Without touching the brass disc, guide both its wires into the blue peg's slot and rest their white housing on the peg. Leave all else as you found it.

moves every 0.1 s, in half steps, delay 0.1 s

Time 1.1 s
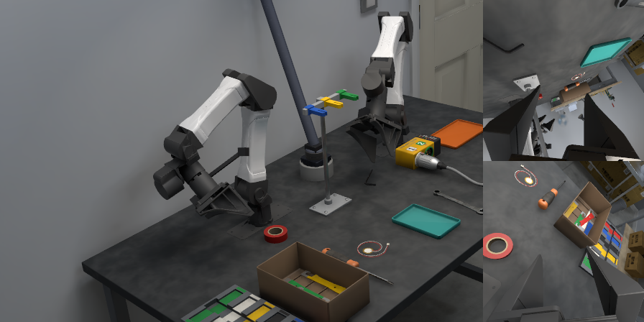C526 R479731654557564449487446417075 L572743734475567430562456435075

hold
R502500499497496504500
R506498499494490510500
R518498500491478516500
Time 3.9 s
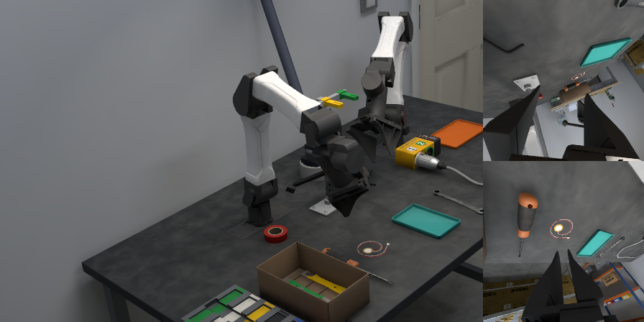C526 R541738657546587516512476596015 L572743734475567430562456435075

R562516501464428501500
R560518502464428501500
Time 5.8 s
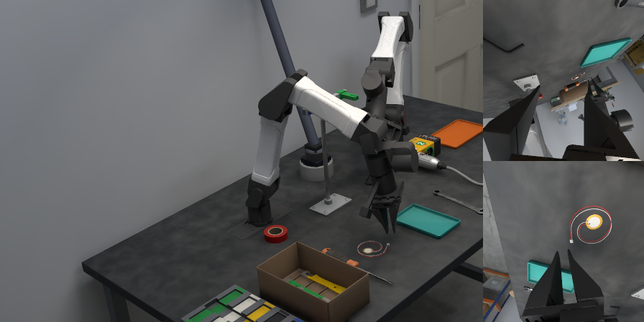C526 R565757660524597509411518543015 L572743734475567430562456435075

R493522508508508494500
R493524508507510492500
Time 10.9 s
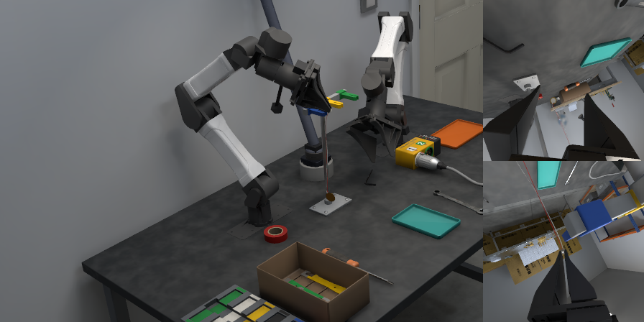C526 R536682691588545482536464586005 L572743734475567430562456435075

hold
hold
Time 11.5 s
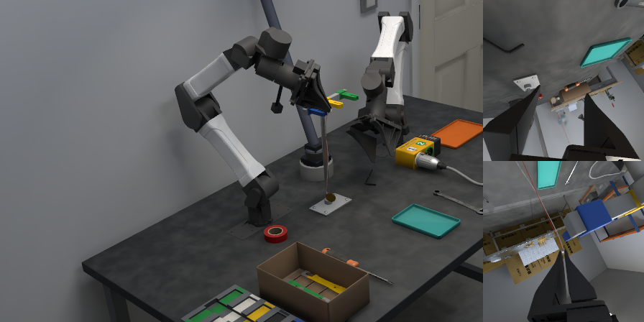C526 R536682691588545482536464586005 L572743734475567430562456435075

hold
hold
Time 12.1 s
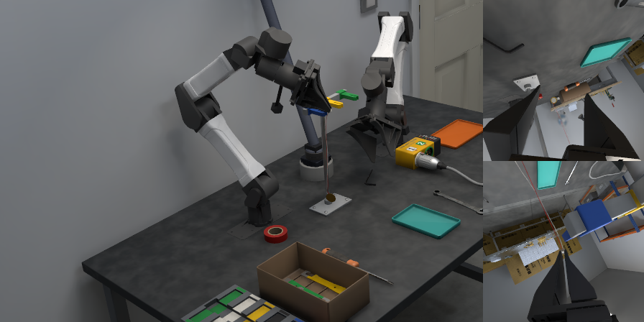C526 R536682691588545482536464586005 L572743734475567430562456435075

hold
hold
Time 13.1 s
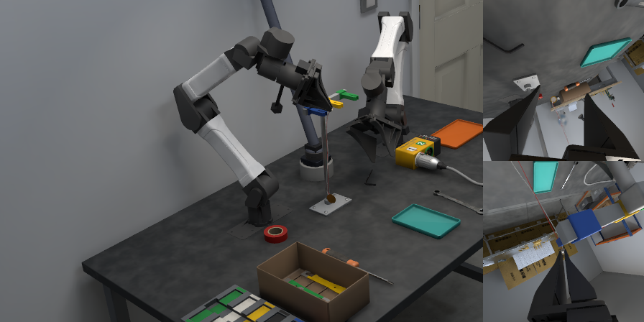C526 R537683694588546488531464588005 L572743734475567430562456435075

hold
hold
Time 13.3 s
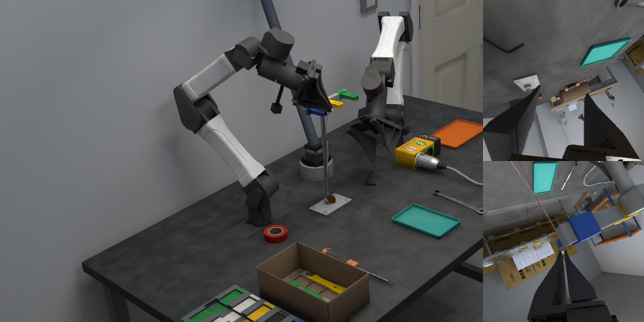C526 R537684694588546488530464588005 L572743734475567430562456435075

hold
hold
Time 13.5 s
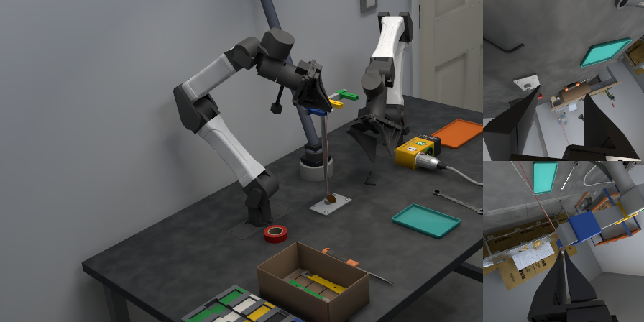C526 R537684694588546488531464588005 L572743734475567430562456435075

R498504501500502500500
R496504500
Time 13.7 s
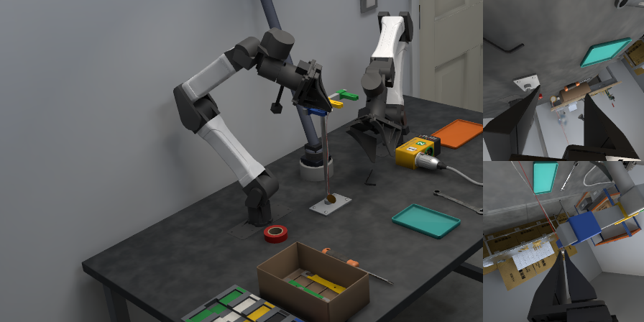C526 R537684694588546488531464588005 L572743734475567430562456435075

R493504499500502500500
R491502505499500498500
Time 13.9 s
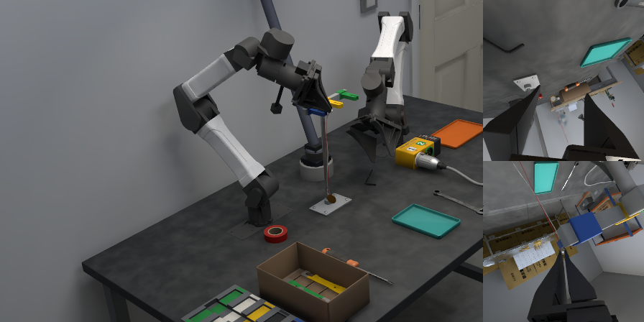C526 R536684694588546487531464588005 L572743734475567430562456435075

R489504508
R489506513499498498500
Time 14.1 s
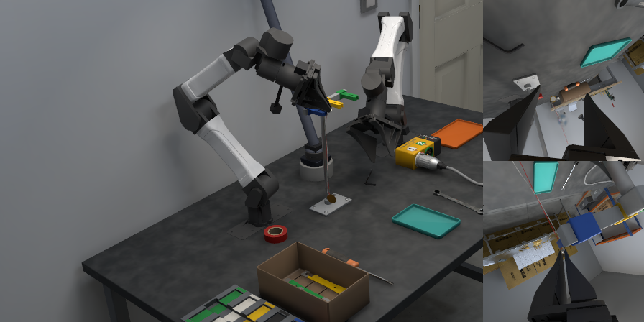C526 R536683694588545487531464588005 L572743734475567430562456435075

R487506514498498496500
R486506516498496496500
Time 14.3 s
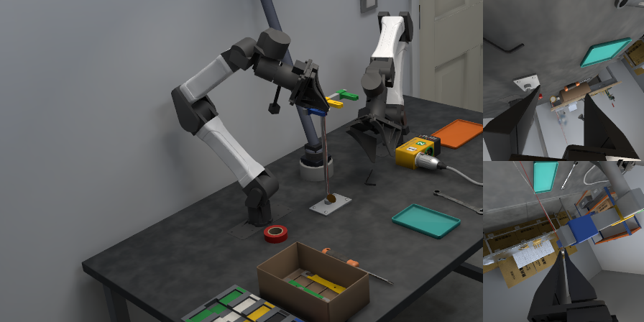C526 R535683695589544487530465588005 L572743734475567430562456435075

R485504515498496496500
R487504514498496496500
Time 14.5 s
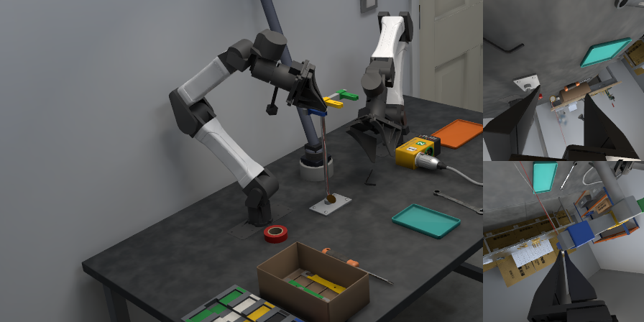C526 R533684696589543488529465589005 L572743734475567430562456435075

R489508513
R490510510
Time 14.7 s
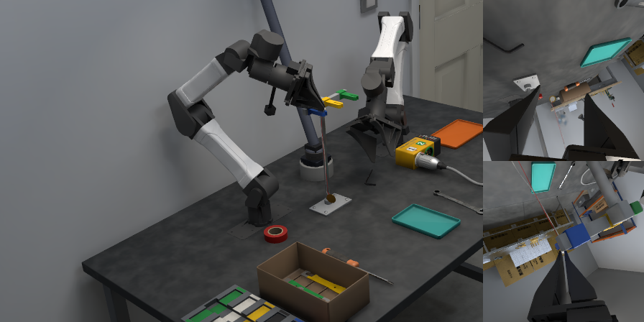C526 R532684698590542489528465589005 L572743734475567430562456435075

R494510506
R496510502501500502500
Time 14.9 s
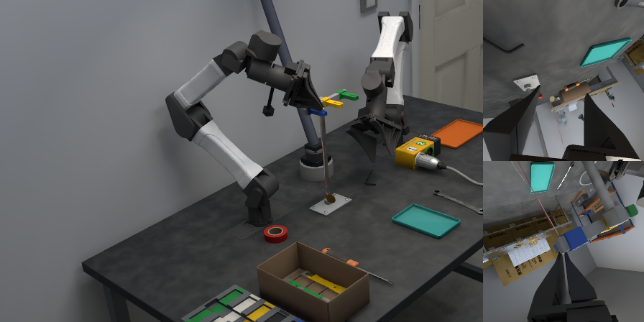C526 R531684699591541489526465590005 L572743734475567430562456435075

hold
hold
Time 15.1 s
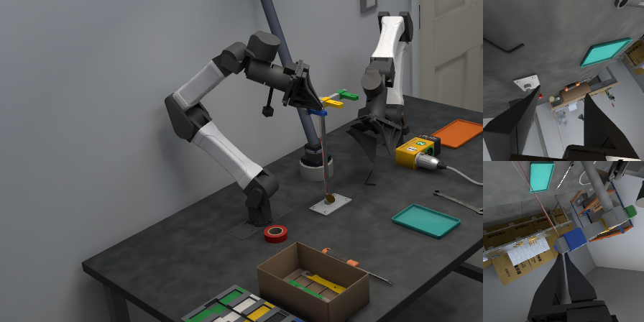C526 R531684699591540489526466590005 L572743734475567430562456435075

hold
hold
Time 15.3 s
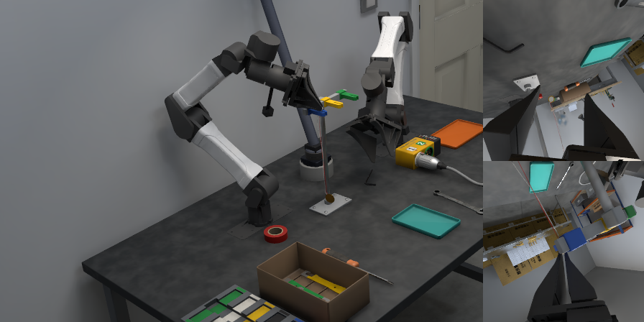C526 R531684699591540489526465590005 L572743734475567430562456435075

hold
hold
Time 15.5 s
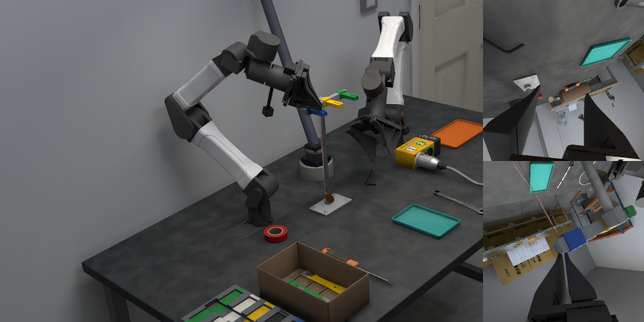C526 R531684699591540489526465590005 L572743734475567430562456435075

hold
hold
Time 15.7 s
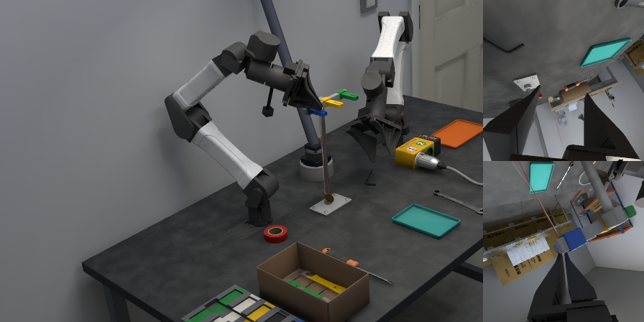C526 R531684699591540489526465590005 L572743734475567430562456435075

hold
hold
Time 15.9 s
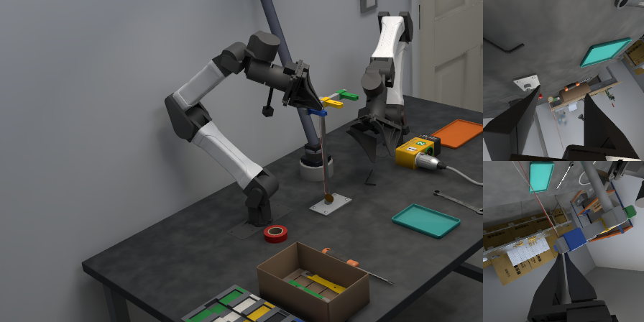C526 R531684699591540489526465590005 L572743734475567430562456435075

hold
hold
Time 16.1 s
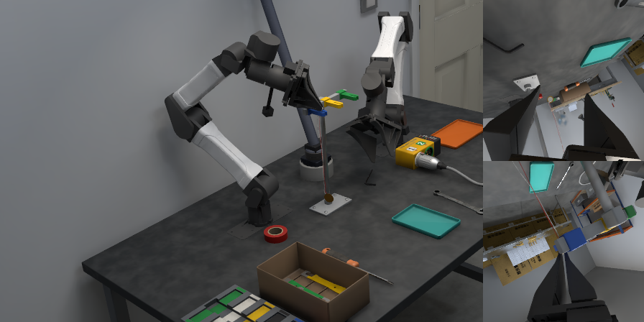C526 R531684699591540489526465590005 L572743734475567430562456435075

R496510502502500504513
hold
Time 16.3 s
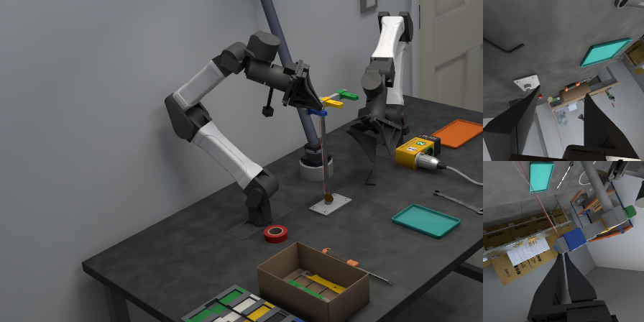C526 R531684699591540489526465590005 L572743734475567430562456435075

hold
hold
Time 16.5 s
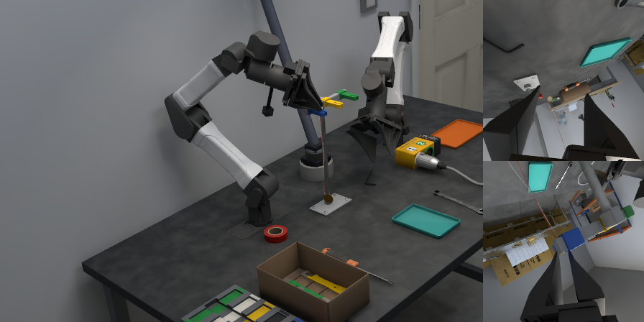C526 R531684699591540490525465590018 L572743734475567430562456435075

R496508497
R494494494501504502500
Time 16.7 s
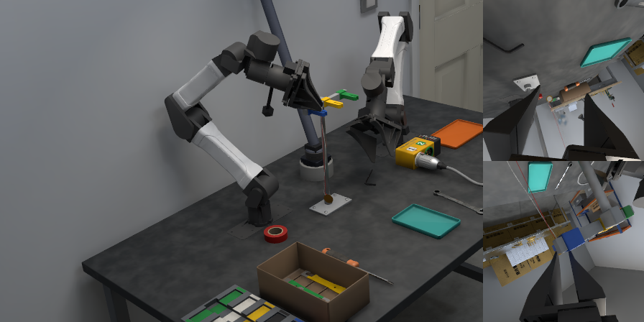C526 R531684699591540490525465590018 L572743734475567430562456435075

R491480491500506500506
R493464495501506502500
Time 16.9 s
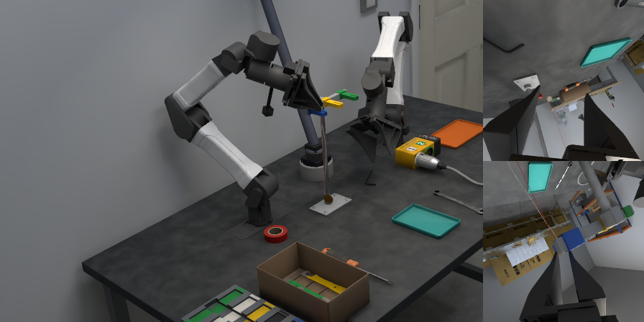C526 R531684699591540490525465590018 L572743734475567430562456435075

R498456501501502502526
R503452501503500505500
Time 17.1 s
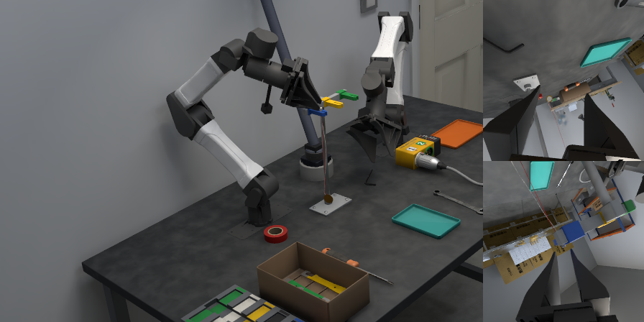C526 R530681698591540488528465589024 L572743734475567430562456435075

R504454503504498507529
R504460503
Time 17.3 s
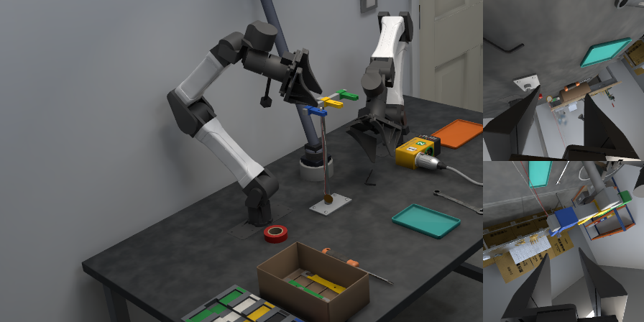C526 R530676698590541488528465589050 L572743734475567430562456435075

R502472504502498504500
hold
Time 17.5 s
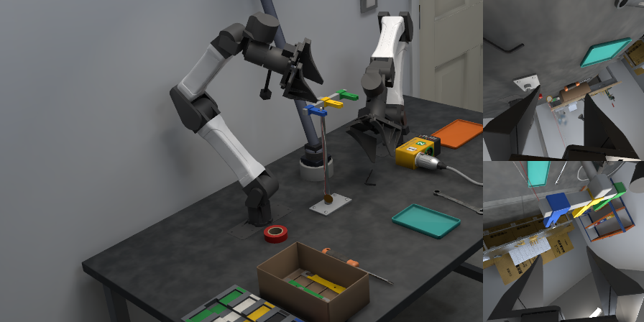C526 R531672698590542489528465589075 L572743734475567430562456435075

hold
R498498501
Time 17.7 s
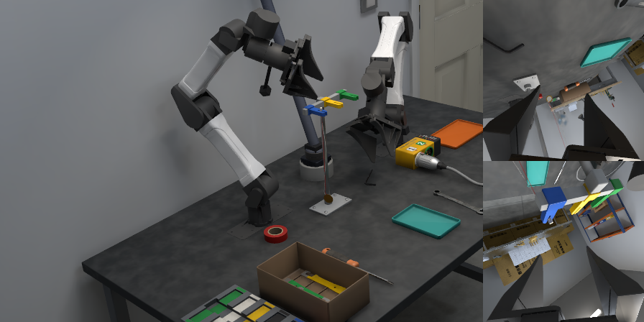C526 R531671699590543489528465589075 L572743734475567430562456435075

hold
hold
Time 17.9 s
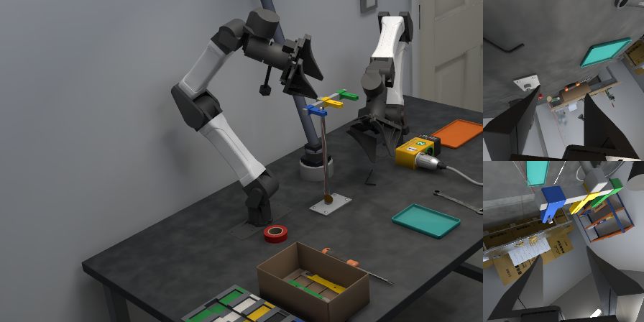C526 R531670699590543489528465589075 L572743734475567430562456435075

hold
hold
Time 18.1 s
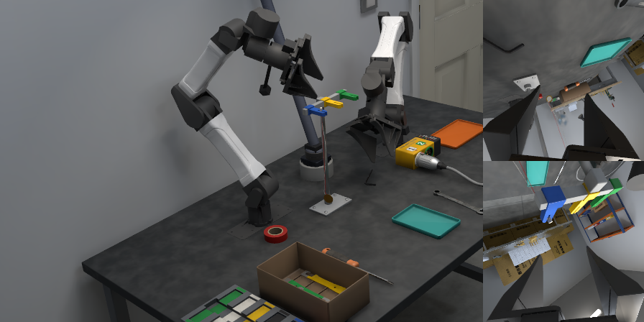C526 R531670699590543489528465589075 L572743734475567430562456435075

hold
hold
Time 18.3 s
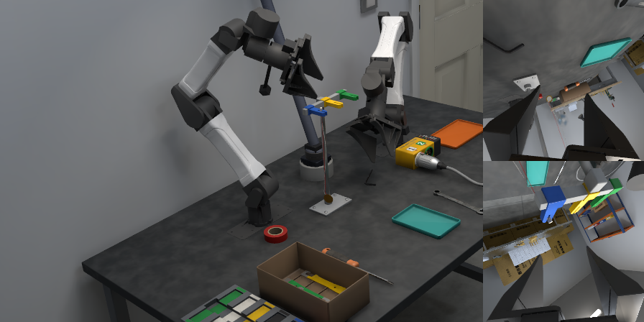C526 R531670699590543489528465589075 L572743734475567430562456435075

hold
hold
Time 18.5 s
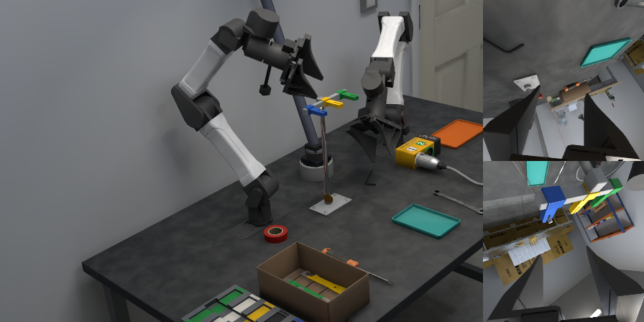C526 R531670699590543489528465589075 L572743734475567430562456435075

hold
hold
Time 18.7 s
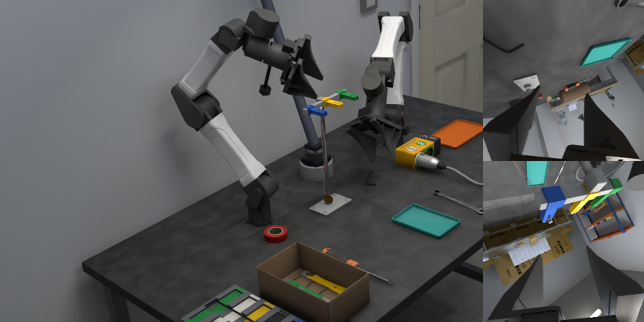C526 R531670699590543489528465589075 L572743734475567430562456435075

done
